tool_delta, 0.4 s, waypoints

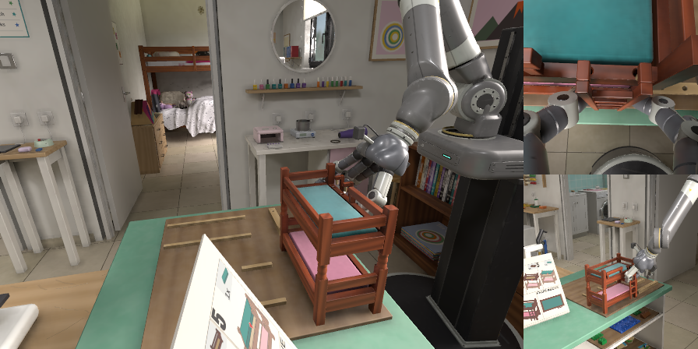R 187 296 577, -58 81 -11, -19 -1 98, 43, tips 0 -35 176, 30 96 176, 0 31 178, -30 95 177. Base. Camera 438, -1 36 93, 100 2 0

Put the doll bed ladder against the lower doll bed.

R502501504498493499485t500508498i500500500m500489497 B500500500
